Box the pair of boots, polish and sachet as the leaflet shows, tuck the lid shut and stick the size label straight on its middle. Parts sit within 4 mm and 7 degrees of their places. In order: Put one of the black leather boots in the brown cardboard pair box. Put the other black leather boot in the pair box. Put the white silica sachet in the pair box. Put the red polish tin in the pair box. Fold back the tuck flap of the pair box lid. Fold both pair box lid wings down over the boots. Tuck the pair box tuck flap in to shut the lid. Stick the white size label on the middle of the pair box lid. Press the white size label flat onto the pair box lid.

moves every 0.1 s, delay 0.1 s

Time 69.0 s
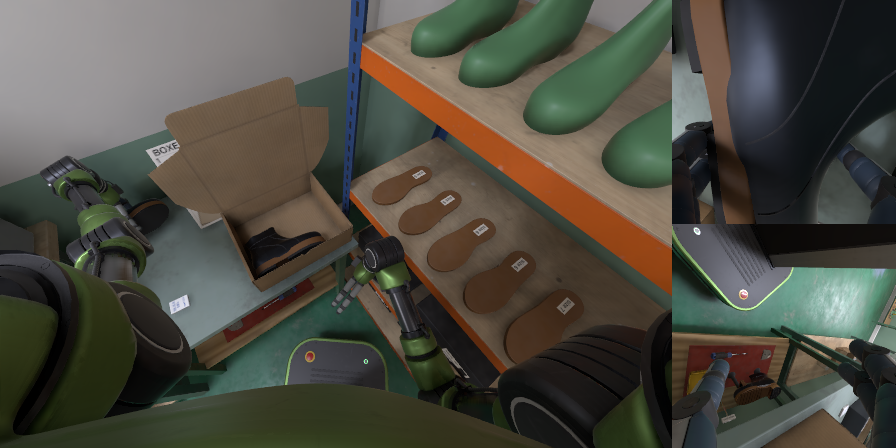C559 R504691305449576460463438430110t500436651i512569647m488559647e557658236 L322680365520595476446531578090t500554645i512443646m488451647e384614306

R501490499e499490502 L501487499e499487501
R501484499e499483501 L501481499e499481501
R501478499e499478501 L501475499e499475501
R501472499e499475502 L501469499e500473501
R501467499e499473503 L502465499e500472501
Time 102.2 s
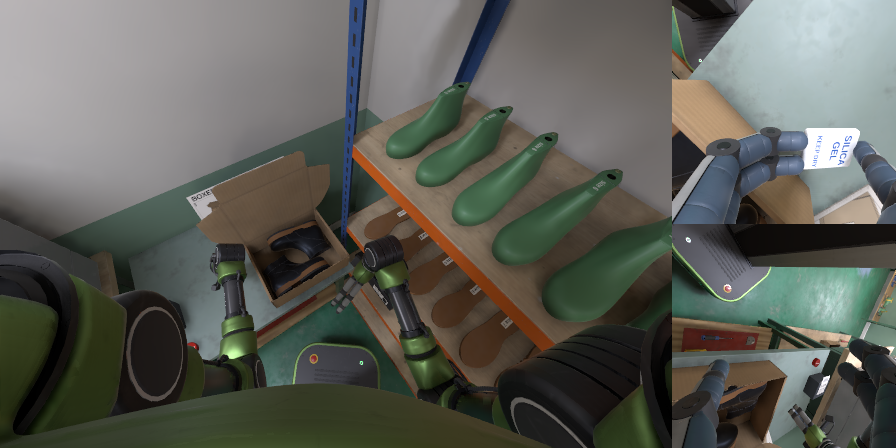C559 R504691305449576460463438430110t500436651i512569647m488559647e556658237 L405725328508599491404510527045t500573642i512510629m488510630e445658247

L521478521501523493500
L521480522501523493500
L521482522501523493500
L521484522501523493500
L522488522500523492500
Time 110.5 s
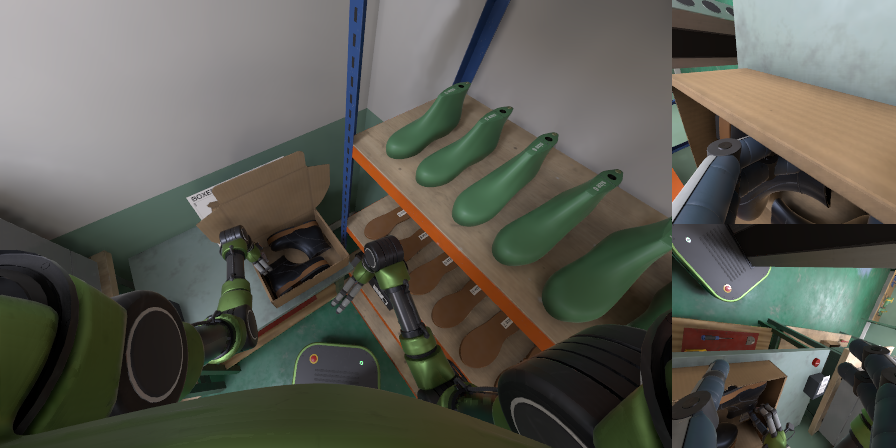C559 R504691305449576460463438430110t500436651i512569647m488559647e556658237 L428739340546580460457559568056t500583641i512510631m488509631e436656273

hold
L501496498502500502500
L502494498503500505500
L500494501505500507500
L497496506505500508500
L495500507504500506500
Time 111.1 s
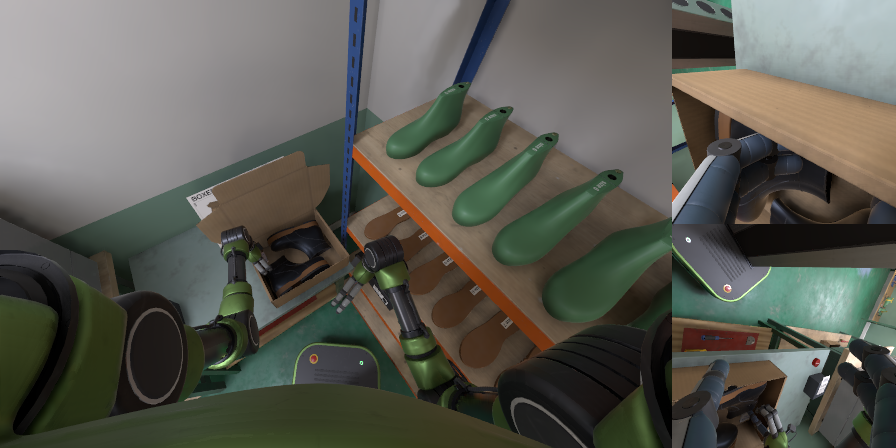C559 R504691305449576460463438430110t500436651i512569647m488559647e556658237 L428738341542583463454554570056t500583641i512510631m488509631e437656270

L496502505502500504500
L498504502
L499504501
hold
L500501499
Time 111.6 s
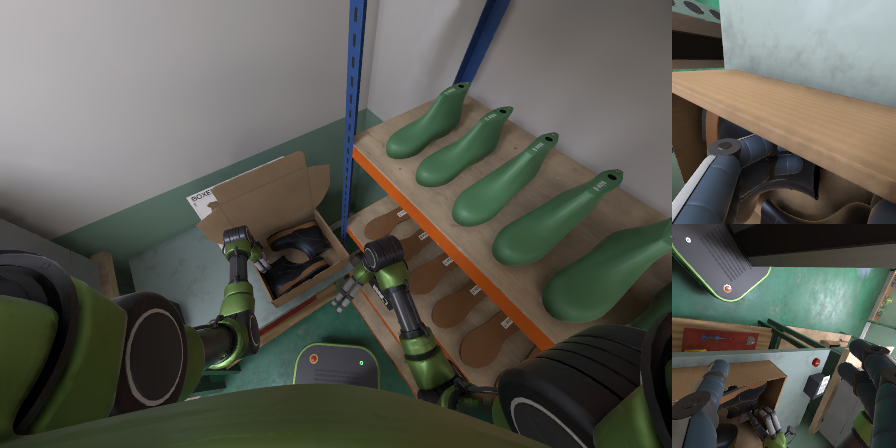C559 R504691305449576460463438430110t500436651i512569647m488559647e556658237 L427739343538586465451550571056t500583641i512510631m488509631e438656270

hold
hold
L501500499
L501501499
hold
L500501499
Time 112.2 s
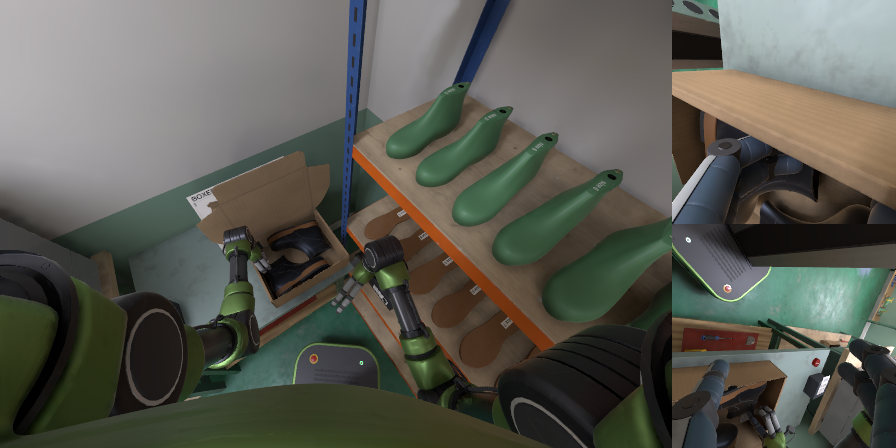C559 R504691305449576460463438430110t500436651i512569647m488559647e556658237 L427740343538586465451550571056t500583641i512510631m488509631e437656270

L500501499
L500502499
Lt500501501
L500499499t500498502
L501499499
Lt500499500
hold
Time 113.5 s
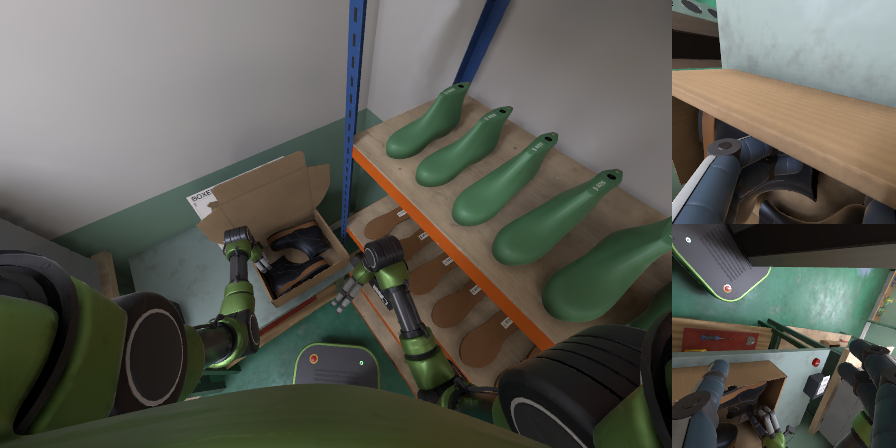C559 R504691305449576460463438430110t500436651i512569647m488559647e556658237 L426740343537586465451550572055t500582643i512510631m488509631e437656271

L500500505
L500500504
L500500503
L500500501
hold
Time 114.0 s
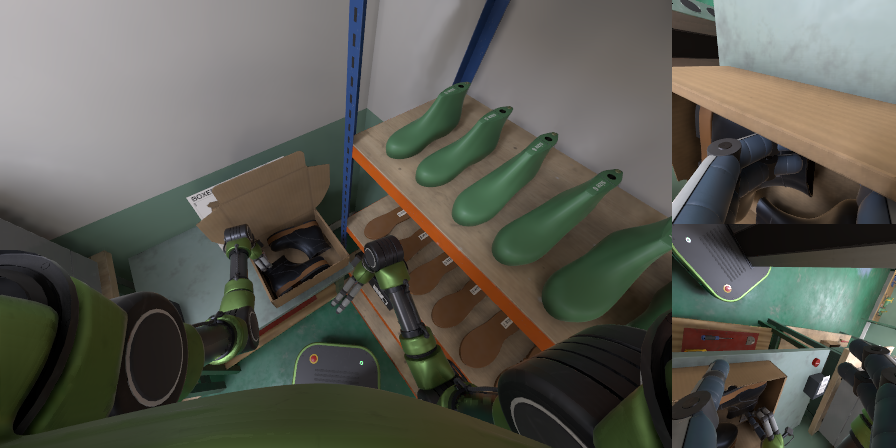C559 R504691305449576460463438430110t500436651i512569647m488559647e556658237 L426740345537586465451550572054t500581643i512510631m488509631e437656273

hold
L501496497499500500500
L501493494497500500500
L502491489493500501500
L503492485490500502500
L503495485489501503500
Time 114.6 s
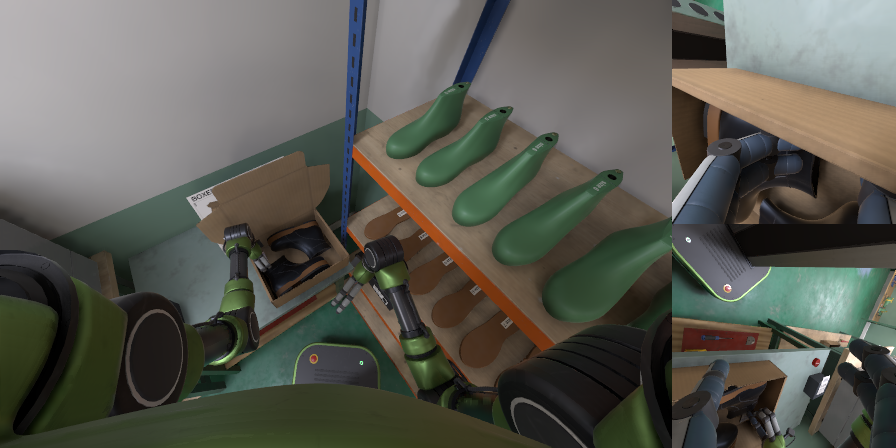C559 R504691305449576460463438430110t500436651i512569647m488559647e556658237 L427738343537585462451553569055t500582643i512510631m488509631e437656272

L503499487491501502500
L502504490
L501508494497500501500
L500507498
L499505502
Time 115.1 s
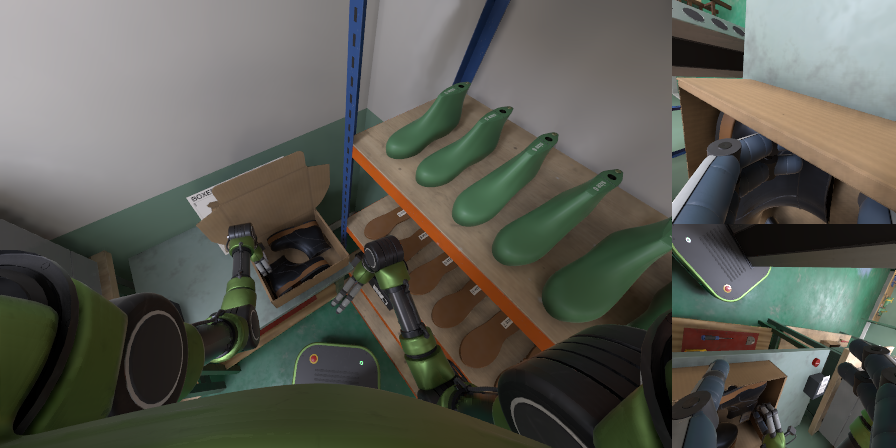C559 R504691305449576460463438430110t500436651i512569647m488559647e556658237 L427739339535581453450558564055t500582643i512510631m488509631e437656274

L499502504500500500500
L500500505
L500499505
L501499504
L501499503
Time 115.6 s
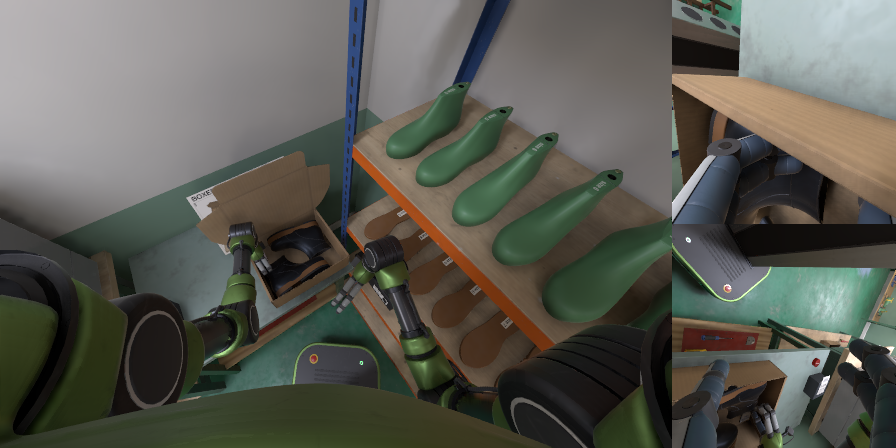C559 R504691305449576460463438430110t500436651i512569647m488559647e556658237 L427740340535581453450558564055t500582643i512510631m488509631e437655276

hold
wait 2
L500499500
L500499502
hold
L501499503
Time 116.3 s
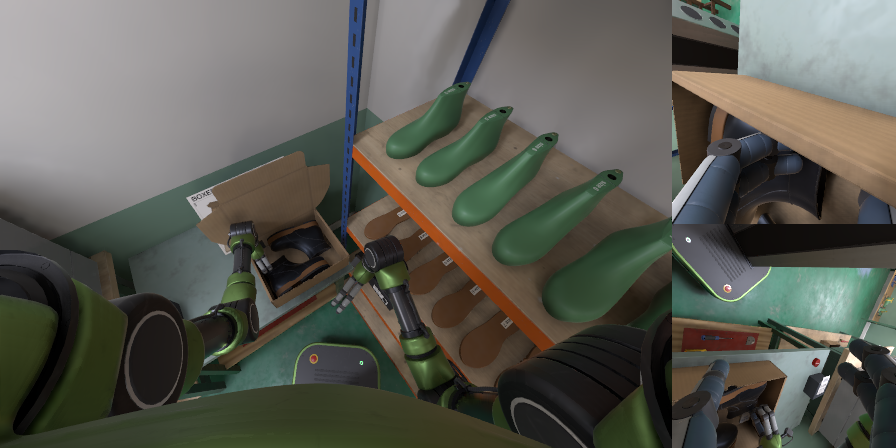C559 R504691305449576460463438430110t500436651i512569647m488559647e556658237 L427740341535581453450558564055t500582643i512510631m488509631e436655277

hold
hold
L500500499
hold
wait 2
L502489498
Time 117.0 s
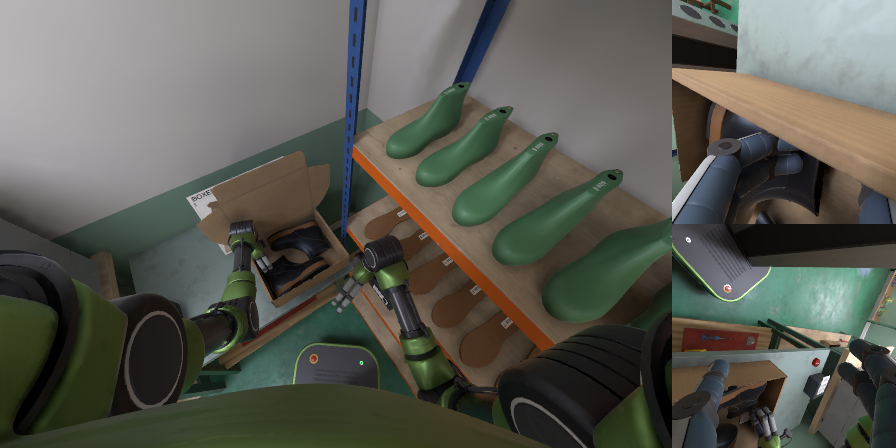C559 R504691305449576460463438430110t500436651i512569647m488559647e556658237 L427740342535581453450558564055t500582643i512510631m488509631e436654278

L503478496
L504462495
L504451494
L504442494
L504438494
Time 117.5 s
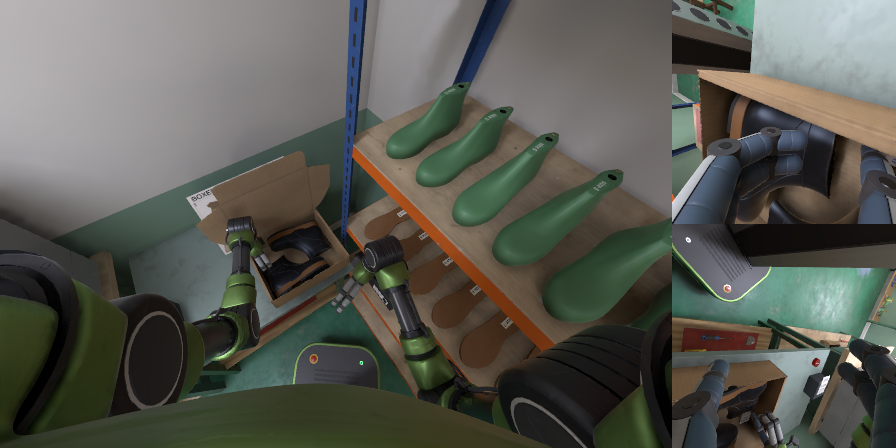C559 R504691305449576459463438430110t500436651i512569647m488559647e556658237 L428730341535582454450558564055t500582643i512510631m488509631e438655274

L500443492499497501500
L495453491498493503500
L488470488497486505500
L483484486497482507500
L479495483496479508500
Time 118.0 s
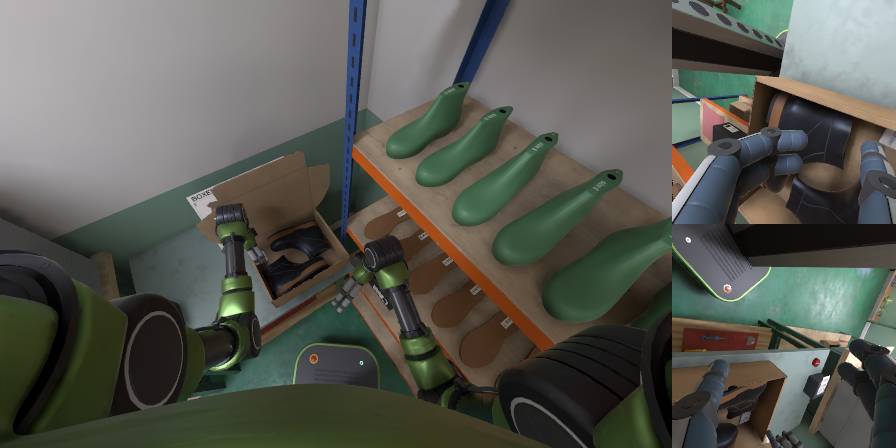C559 R504691305449576459463438430110t500436651i512569647m488559647e556658237 L427710339535582455444557560055t500582643i512510631m488509631e439657269

L477500482496478508500
L477503482496477508500
L477505482496477509500
L477507482495477509500
L477508481495477509500
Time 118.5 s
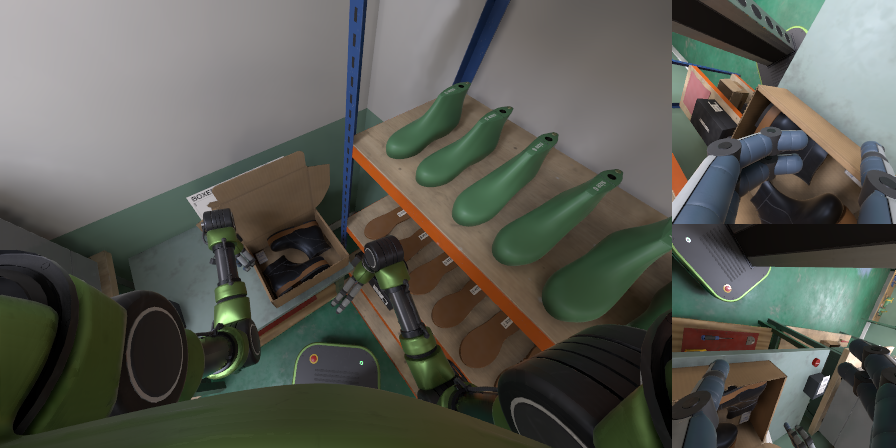C559 R504691305449576460463438430110t500436651i512569647m488559647e556658237 L418709332539584463423552537055t500582643i512510631m488509631e439657265

L477509481495477509500
L477509481496477509500
L477509481496477509500
L478510481496477509500
L478510480496477509500
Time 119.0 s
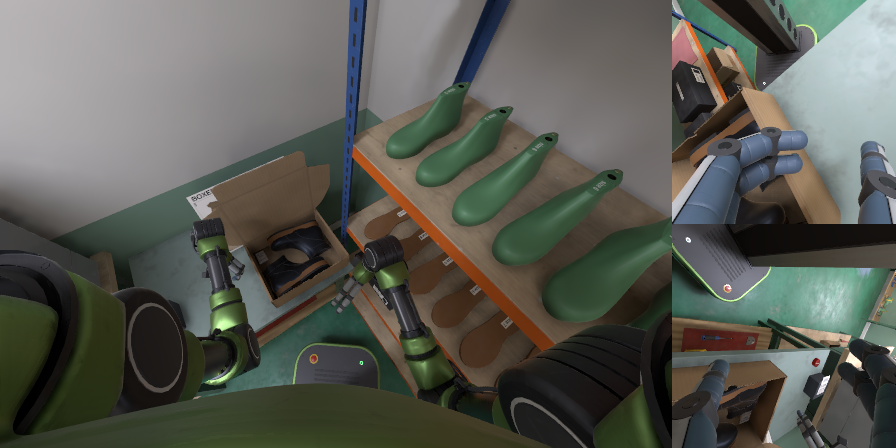C559 R504691305449576460463438430110t500436651i512569647m488559647e556658237 L409713325540587470410543506055t500582643i512510631m488509631e438658262

L478511480496478509500
L478511479496478510500
L478511479496477510500
L478510479496477510500
L478510479496477509500
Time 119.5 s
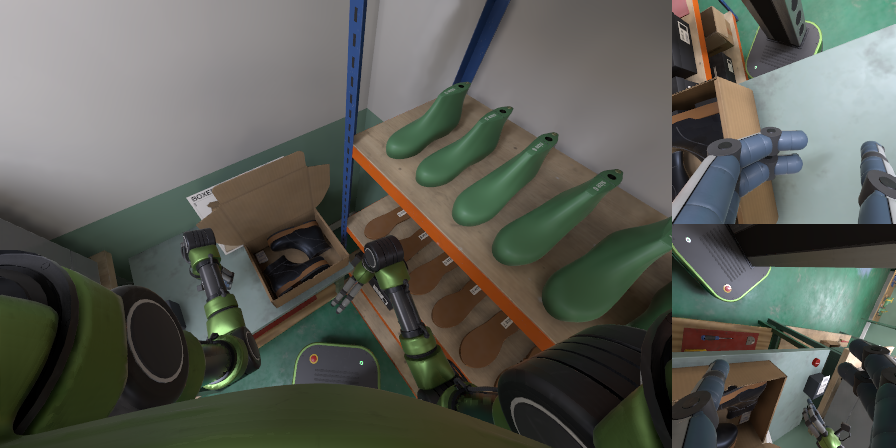C559 R504691305449576460463438430110t500436651i512569647m488559647e556658237 L400718318537590478409531474055t500582643i512510631m488509631e439658260

L478510479496478509500
L479511479496477509500
L479511479496477510500
L479511479496477510500
L479510478496478510500
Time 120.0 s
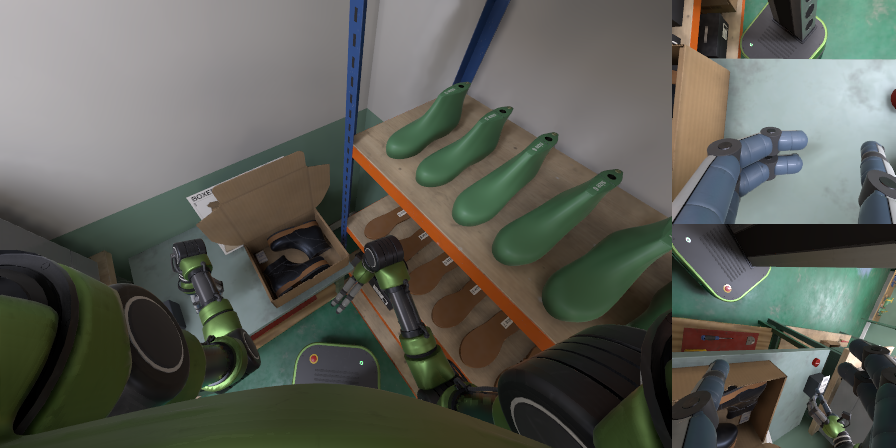C559 R504691305449576460463438430110t500436651i512569647m488559647e556658237 L391722310531594484419518444055t500582643i512510631m488509631e438658259

L479510478496478510500
L479510477496478510500
L479510477496477510500
L479509477496477510500
L480509477496477510500
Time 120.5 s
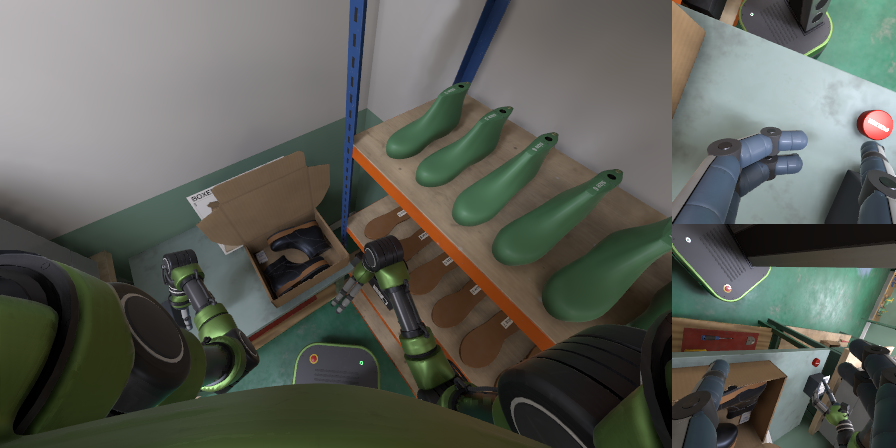C559 R504691305449576460463438430110t500436651i512569647m488559647e556658237 L382727301523597488439504421055t500582643i512510631m488509631e437658259

L480509477496478510500
L480509476496478511500
L480509476496478511500
L480508476496478511500
L480508477496477510500
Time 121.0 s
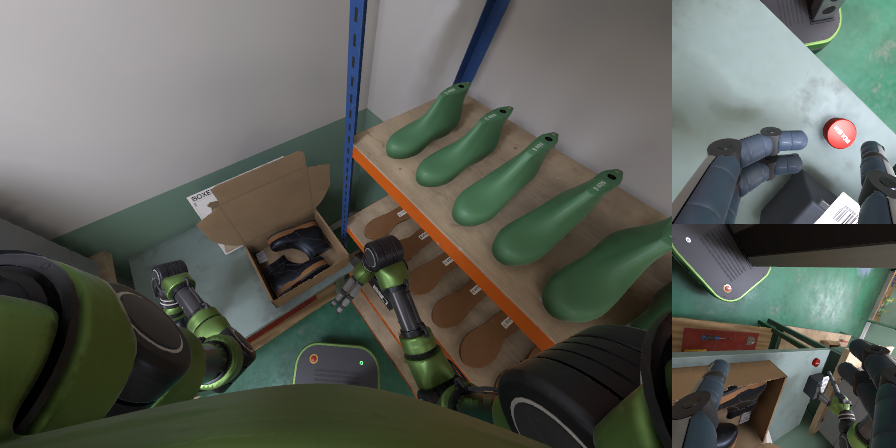C559 R504691305449576460463438430110t500436651i512569647m488559647e556658237 L373731292513598488468493406055t500582643i512510631m488509631e435658260

L480507477496477510500
L482509478496478509500
L484513480496481509500
L489521486497487506500
L494529491499493504500
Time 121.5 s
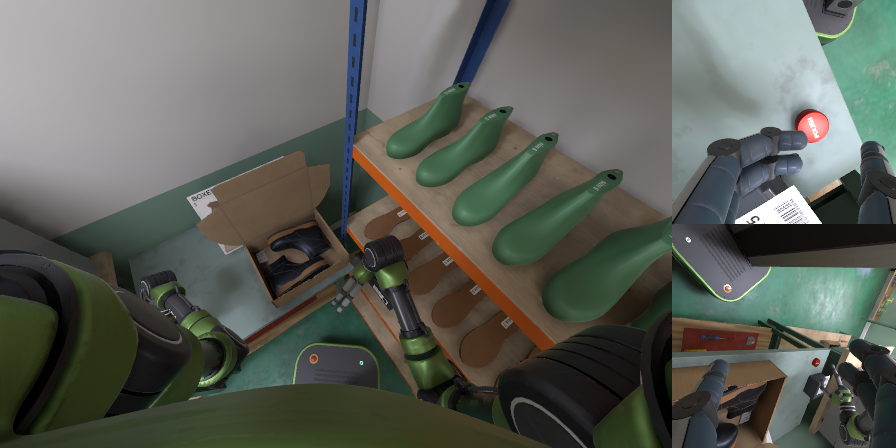C559 R504691305449576460463438430110t500436651i512569647m488559647e556658237 L365735283504599485500485401055t500582643i512510631m488509631e430657261

L498524495
L500514498500499501500
hold
hold
hold
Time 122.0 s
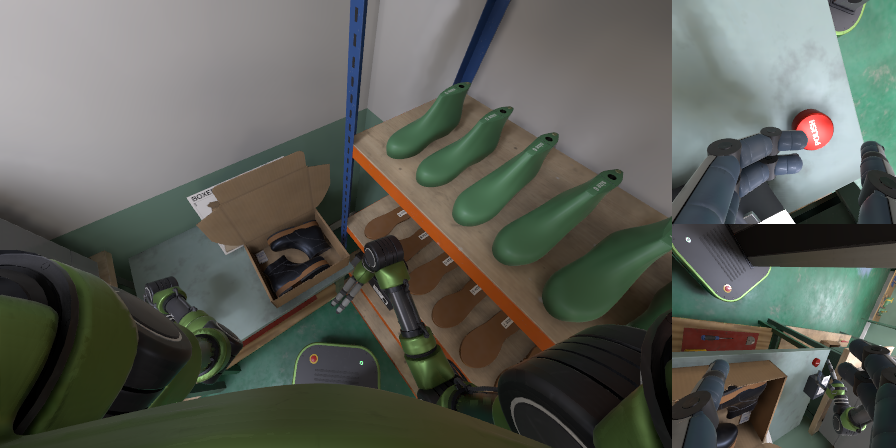C559 R504691305449576460463438430110t500436651i512569647m488559647e556658237 L363743281501599484507484401055t500582643i512510631m488509631e427656263

hold
L499506499
L497514499
L496519499
L496519499
L498517499
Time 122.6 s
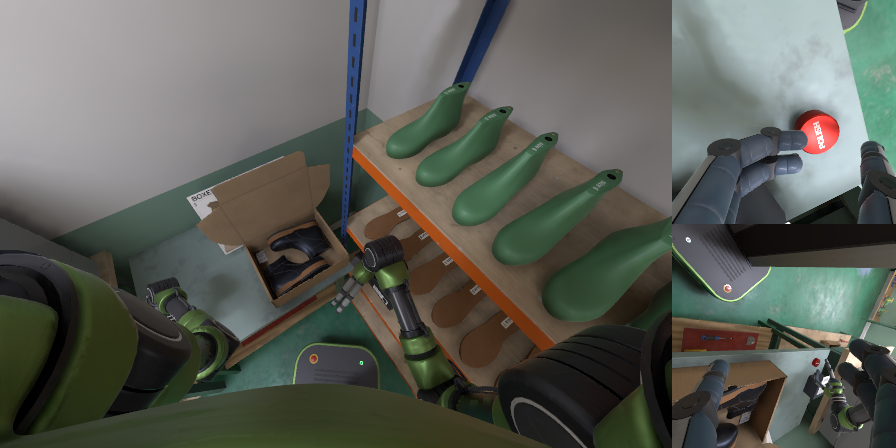C559 R504691305449576460463438430110t500436651i512569647m488559647e556658237 L362747281501599484507484401055t500582643i512510631m488509631e424656265

L499513499
L501511499
L501509499
L501506499
hold
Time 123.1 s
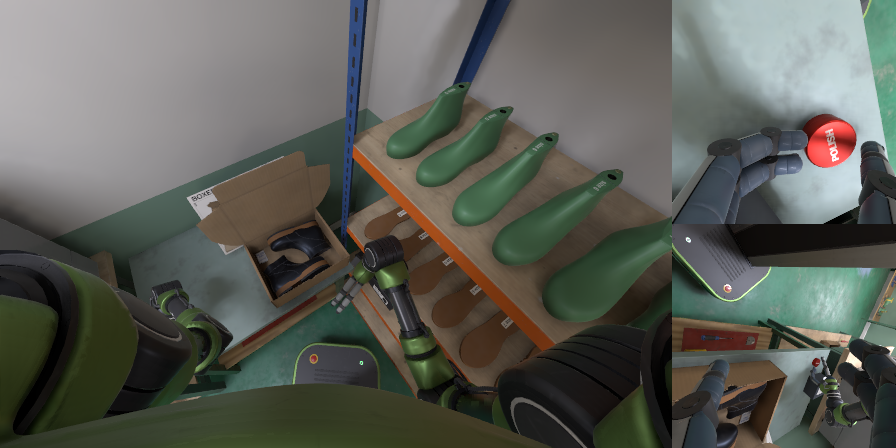C559 R504691305449576460463438430110t500436651i512569647m488559647e556658237 L362753281501599484507484402055t500582643i512510631m488509631e421654267

hold
hold
Lt500512492
Lt500499500
Lt500499500
Lt500492503
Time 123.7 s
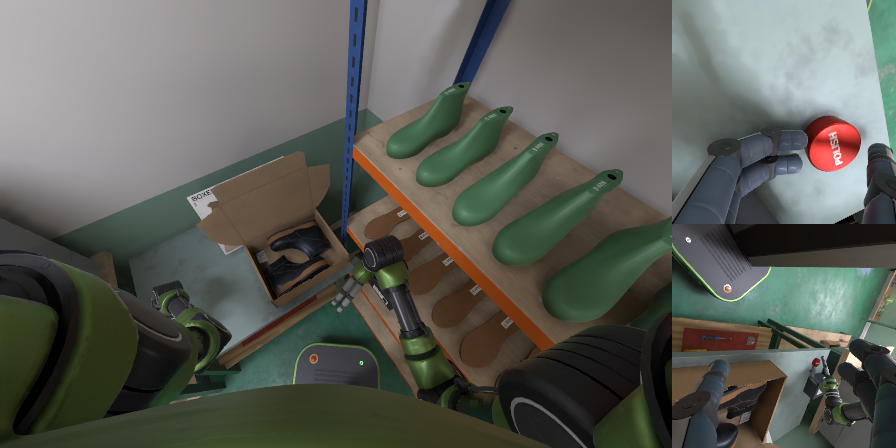C559 R504691305449576460463438430110t500436651i512569647m488559647e556658237 L362754281501599484507484401061t500588639i512510631m488509631e420654267

Lt500492503
Lt500490503
Lt500488503
Lt500488502
Lt500488502
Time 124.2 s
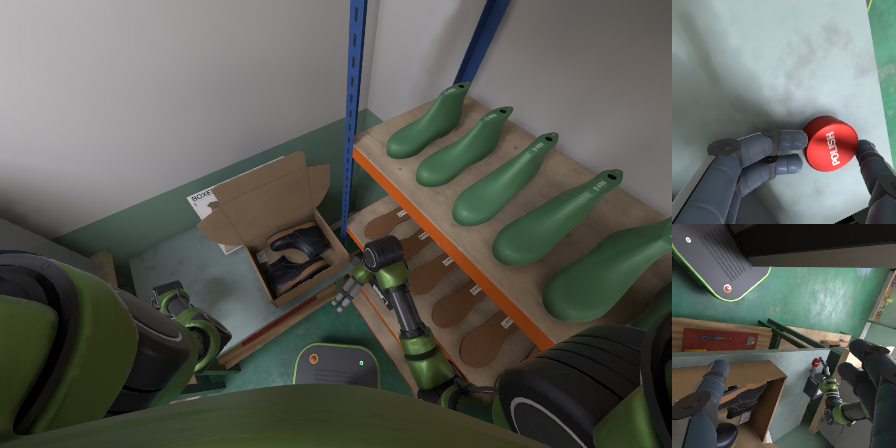C559 R504691305449576460463438430110t500436651i512569647m488559647e556658237 L362754281501599484507484401047t500573645i512510631m488509631e420654267

Lt500485502
Lt500482502
Lt500479502i500505497m500501500
Lt500475502i500508495m500503499
Lt500470502i500512492m500505498
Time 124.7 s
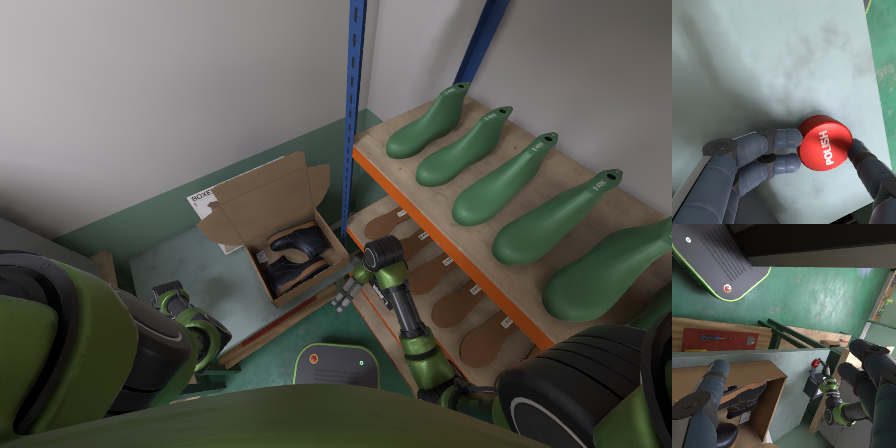C558 R504691305449576460463438430110t500436651i512569647m488559647e556658237 L361753281501599484507484402042t500566645i512506633m488507632e420654268

L501497500t500470502m500508496
L501489500
L503481502502500501500
L507475506504498502500
L517473515508495504500
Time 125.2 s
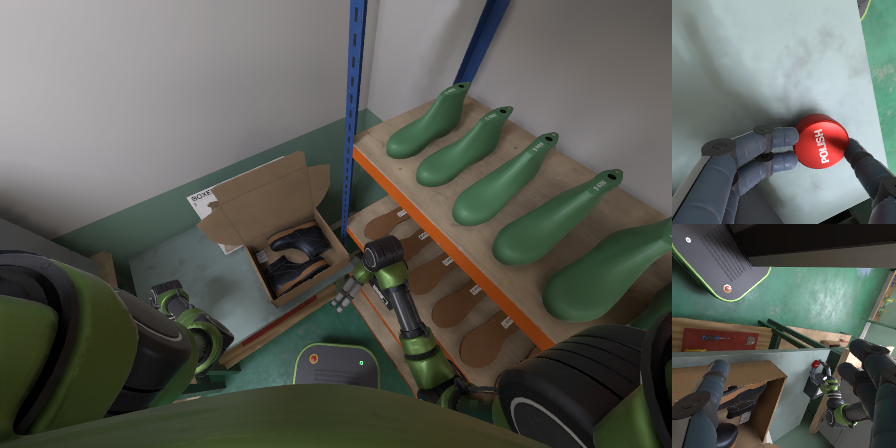C559 R504691305449576459463438430110t500436651i512569647m488559647e556658237 L362751281501599484507484401041t500562645i512503636m488505635e423655266

L529474526512492506500
L539474536516489507500
L544474541519488508500
L547473542521487508500
L548472541521487508500
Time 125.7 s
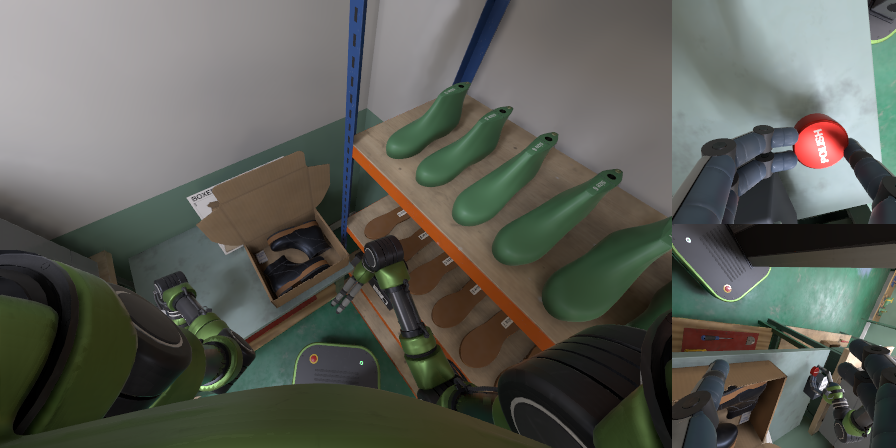C559 R504691305449576460463438430110t500436651i512569647m488559647e556658237 L372740293494600500518501402041t500562645i512503636m488505635e436658258

L549469541521487507500
L549467540521488506500
L550465540520488504500
L550464539519488503500
L550464539517488501500
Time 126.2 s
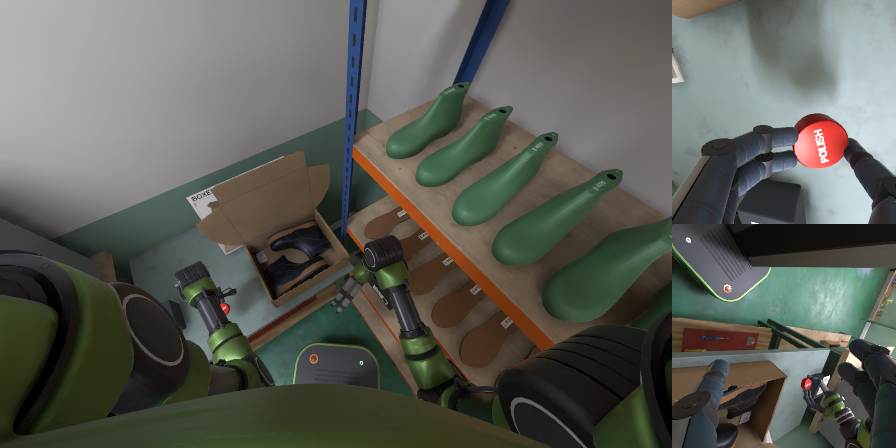C559 R504691305449576459463438430110t500436651i512569647m488559647e556658237 L391728310481595525533531411041t500562645i512503636m488505635e449658245

L552466538515488499500
L554469538512488498500
L556473539510488496500
L558478539508488496500
L560484539505489495500
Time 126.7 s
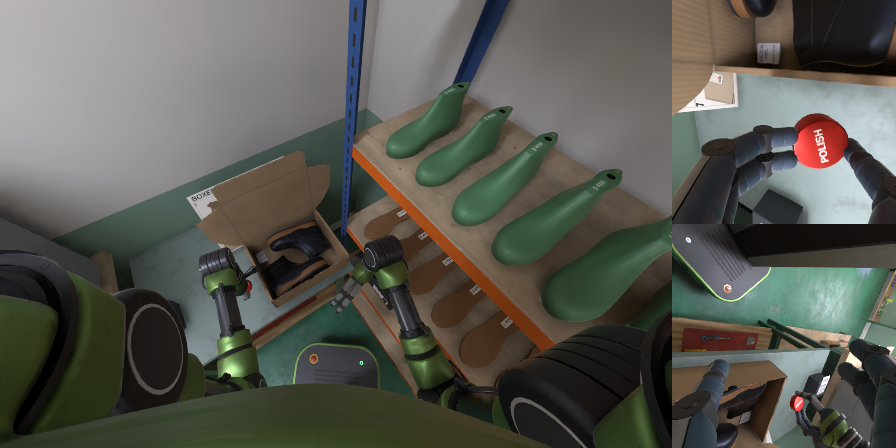C558 R504691305449576460463438430110t500436651i512569647m488559647e556658238 L412714326474588539547547425041t500562645i512503636m488505635e449657237

L562490538503489494500
L563495538501490494500
L564499538500490494500
L565501537500490494500
L566502536499490494500
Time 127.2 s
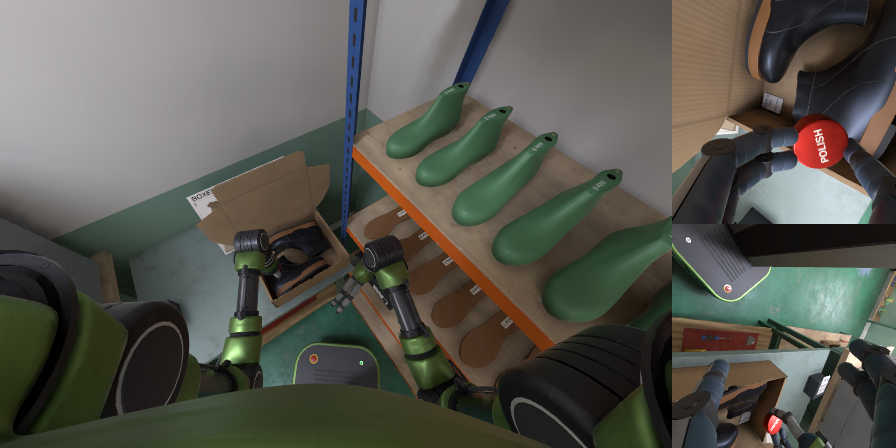C559 R504691305449576460463438430110t500436651i512569647m488559647e556658237 L436710342474588539561547435041t500562645i512503636m488505635e443658246

L566503535499490494500
L567503534499489494500
L567504533499489494500
L567504532499489494500
L566505532499489494500
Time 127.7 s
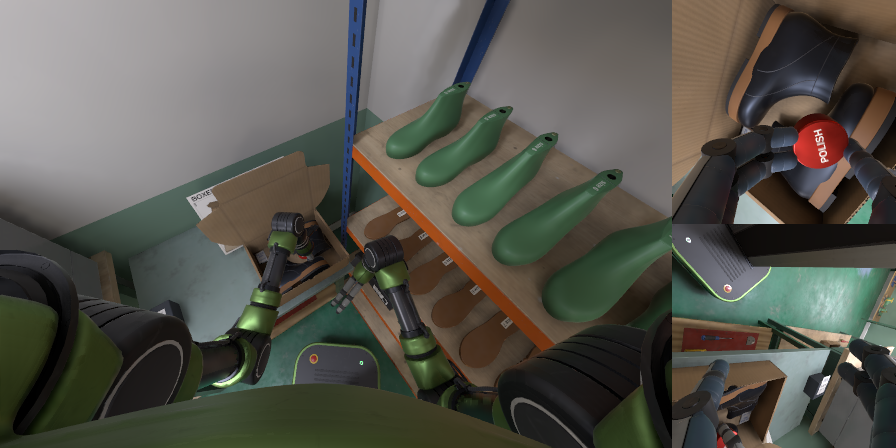C559 R504691305449576460463438430110t500436651i512569647m488559647e556658237 L463712356474591534573541445041t500562645i512503636m488505635e445658263

L557512526500491495500
L542524518500493496500
L526536508
L515545501
L507541498
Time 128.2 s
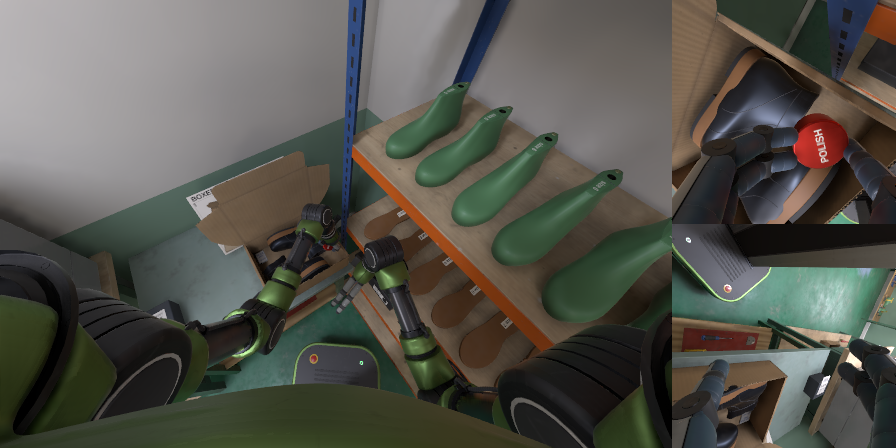C559 R504691305449576460463438430110t500436651i512569647m488559647e555658237 L483719365476592530581536453041t500562645i512503636m488505635e452654276

L503527497
hold
hold
hold
L500500499
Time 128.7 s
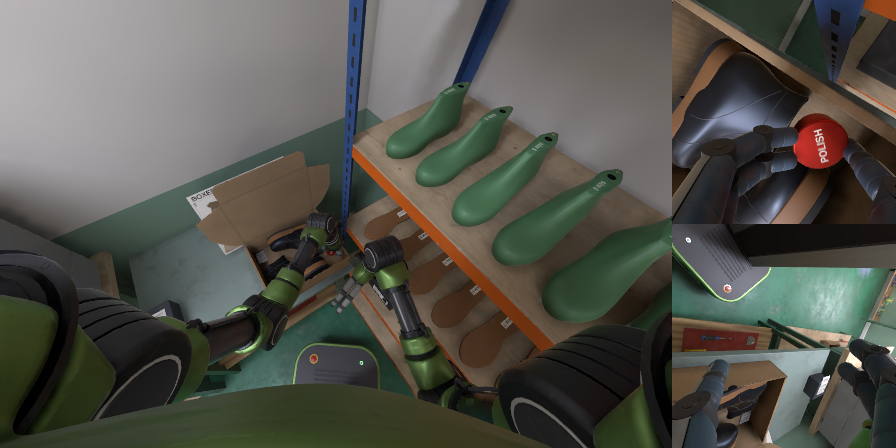C559 R504691305449576460463438430110t500436651i512569647m488559647e556658237 L485729365476592530581536454041t500562645i512503636m488505635e453654278

L500501499500499500500
L499509498498495501500
L499517496495491502500
L500523496495489502500
L501525496495490501500
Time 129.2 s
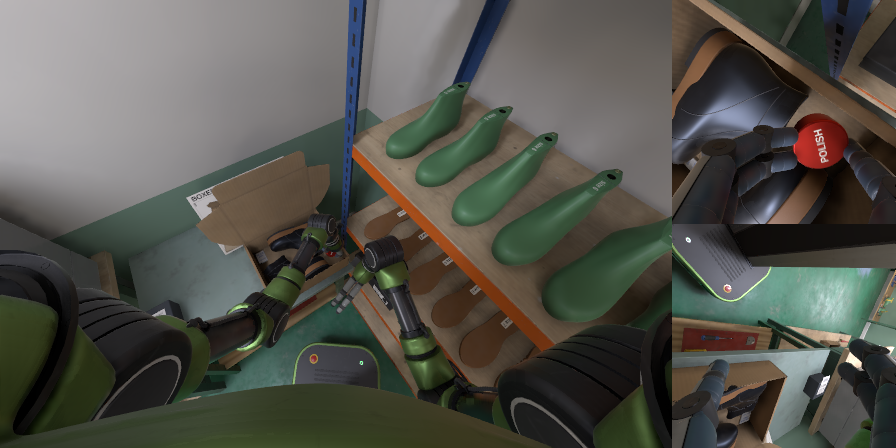C559 R504691305449576460463438430110t500436651i512569647m488559647e556658237 L485733365473593526583536458041t500562645i512503636m488505635e454653280

L501523496
L501520497499497500500
L501516497
L501512498
L501510499
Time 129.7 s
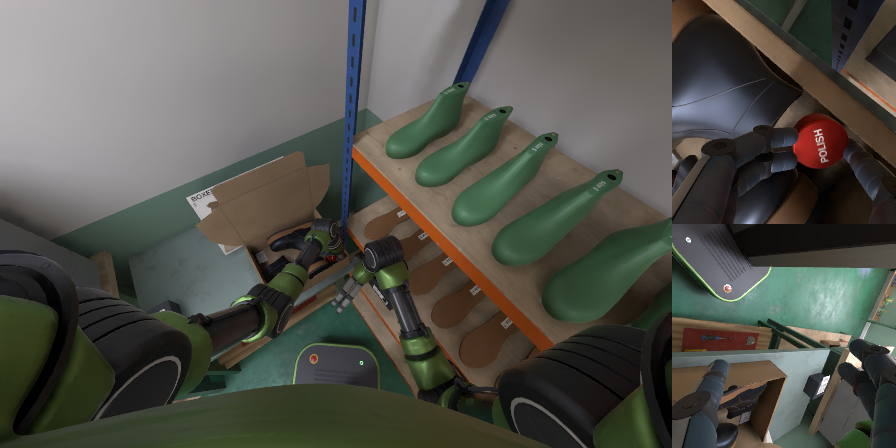C559 R504691305449576460463438430110t500436651i512569647m488559647e556658237 L485742364471593521586535463041t500562645i512503636m488505635e456652284

L500509499
L500506499
L500503499
hold
hold
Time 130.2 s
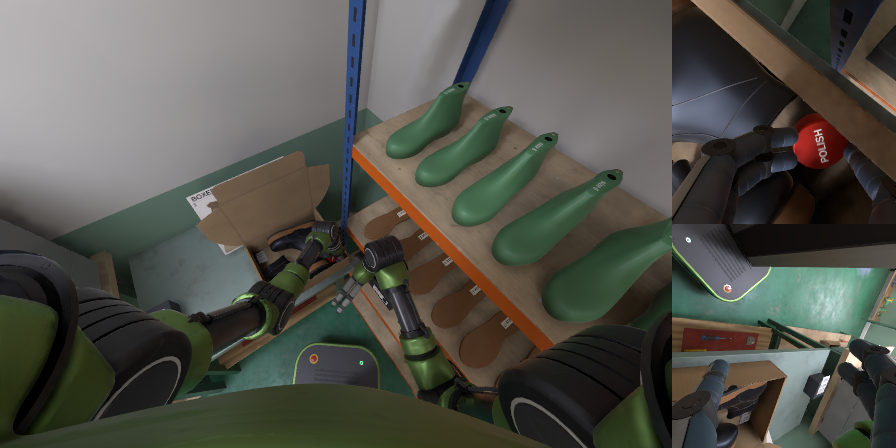C559 R504691305449576460463438430110t500436651i512569647m488559647e555658237 L486745363471593521586535463041t500562645i512503636m488505635e456651286

hold
Lt500506501i500510492m500507493
Lt500501503i500514489m500509491
Lt500497504i500515488m500511490
Lt500496504i500514487m500507493
Lt500497503m500502498
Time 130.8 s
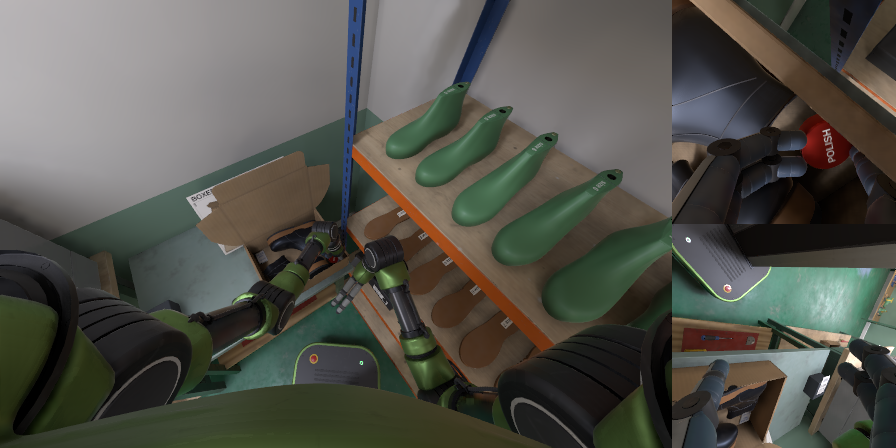C559 R504691305449576460463438430110t500436651i512569647m488559647e556658237 L486745364471593521586535463041t500570646i512510631m488514627e457651286

Lt500500502m500496504
Lt500506498i500508493m500494505
hold
hold
Lt500502498i500490510m500494507
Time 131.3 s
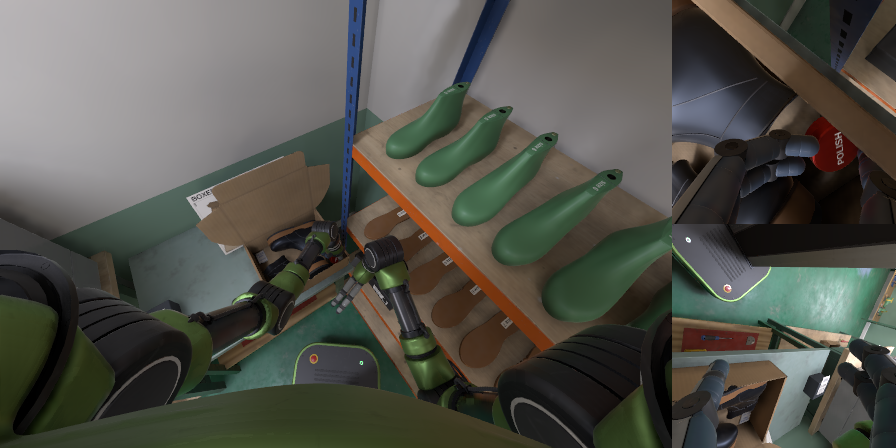C559 R504691305449576460463438430110t500436651i512569647m488559647e556658237 L486745364471593521586535463048t500579644i512518623m488511630e457651286

Lt500502498i500486512
Lt500502497i500485511m500495506
Lt500501499i500490508m500497503
Lt500500501i500496506
Li500500503
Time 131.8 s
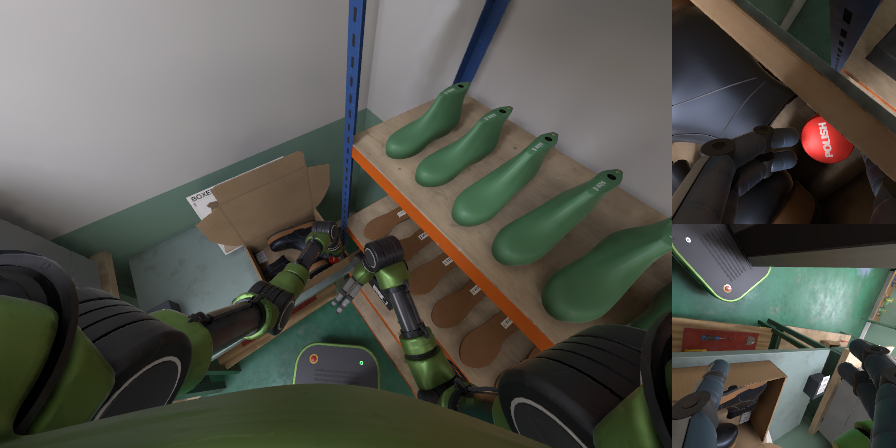C559 R504691305449576460463438430110t500436651i512569647m488559647e556658237 L486745364471593521586535463061t500582642i512503637m488505637e456651286

Lt500499501i500502500
hold
hold
L499492500
L498485500
L495477501502498503500
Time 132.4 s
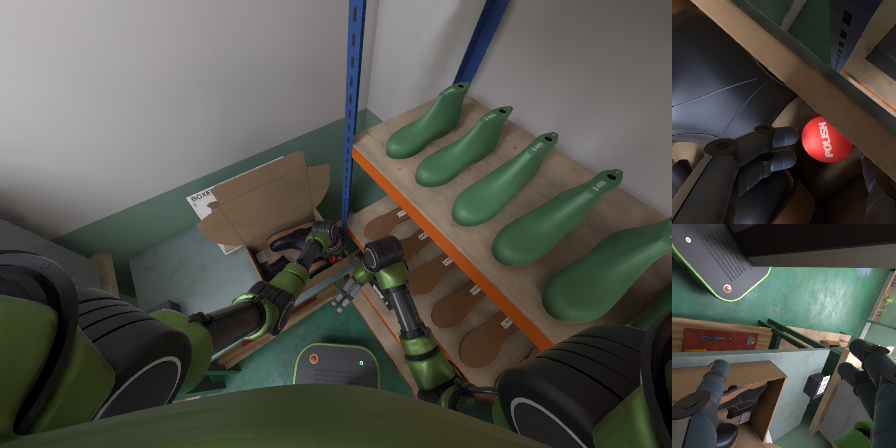C559 R504691305449576460463438430110t500436651i512569647m488559647e555658237 L486744364471593521586535463060t500581643i512504638m488504637e456651286

L492475503504496506500
L488477508507494510500
L484481513510492513500
L481486516511491514500
L480490517511491514500
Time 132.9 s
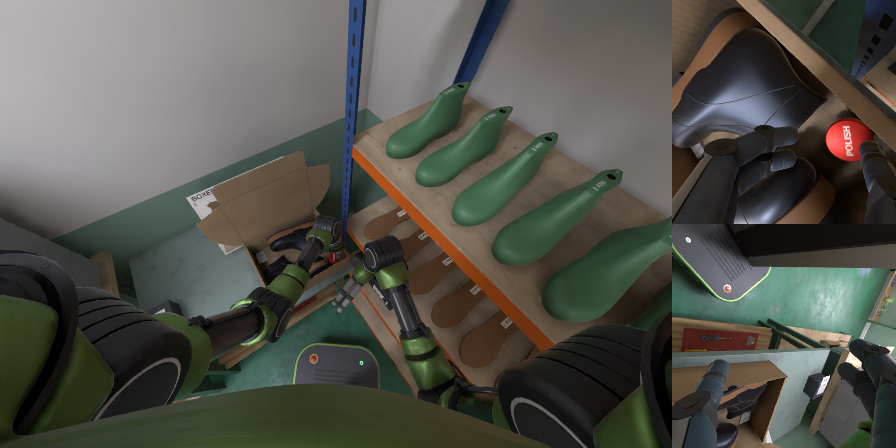C559 R504691305449576460463438430110t500436651i512569647m488559647e556658237 L481735367459588526584547472060t500581643i512504638m488504637e456652282

L484496515508494511500
L489503511505496507500
L494509507
L496511504
L498510501
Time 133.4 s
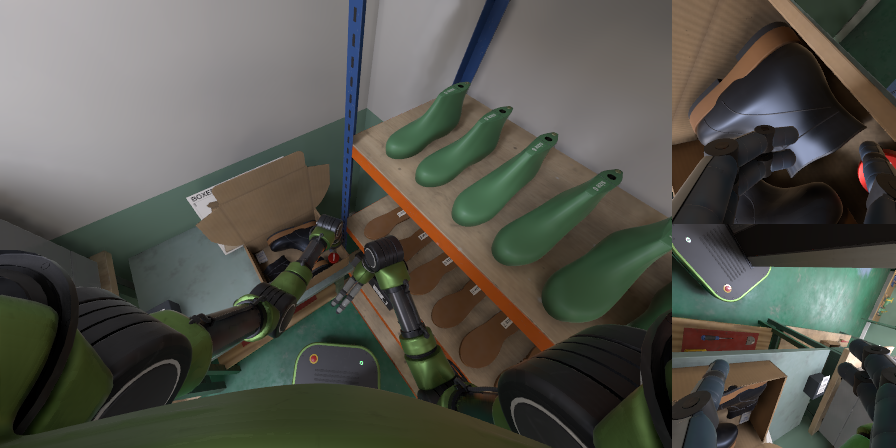C559 R504691305449576460463438430110t500436651i512569647m488559647e556658237 L476735372447580529579559482060t500581643i512504638m488504637e457651285

L499507499
L501503496
L502501493
L503500491
L503500491
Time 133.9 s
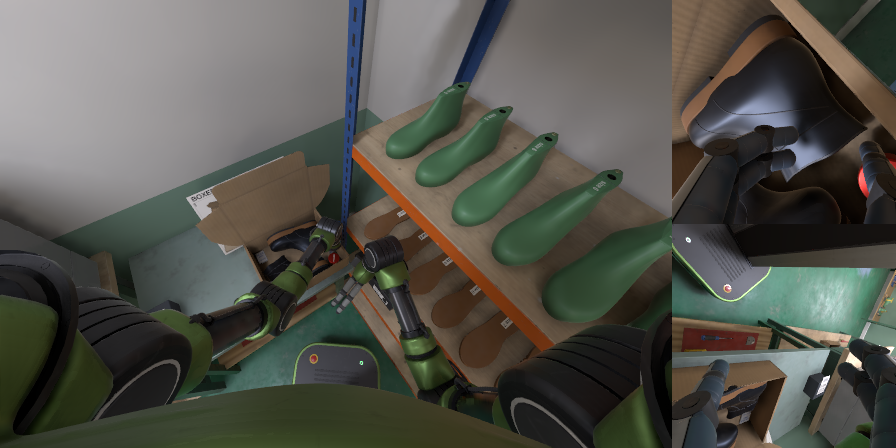C559 R504691305449576460463438430110t500436651i512569647m488559647e556658237 L476738372447580529579559482060t500581643i512504638m488504637e458651285

L504499491
L503499492
L502499494
hold
hold
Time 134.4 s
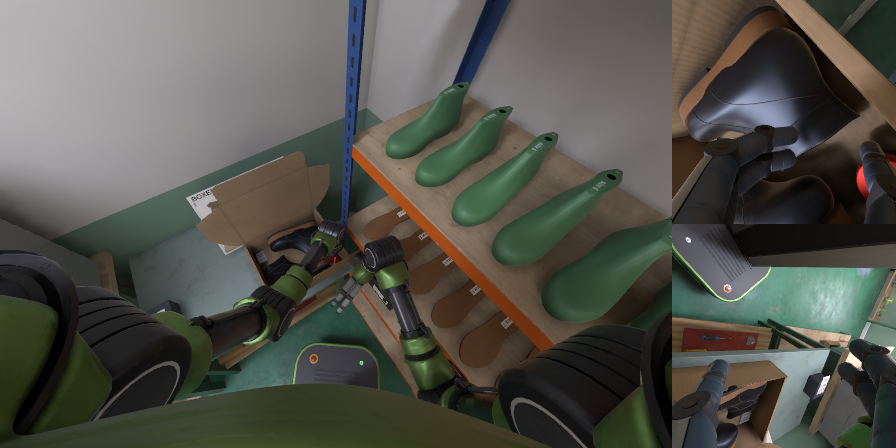C559 R504691305449576460463438430110t500436651i512569647m488559647e556658237 L477738369447580529579559482060t500581643i512504638m488504637e457652283

hold
L501500498
hold
L502500497
hold
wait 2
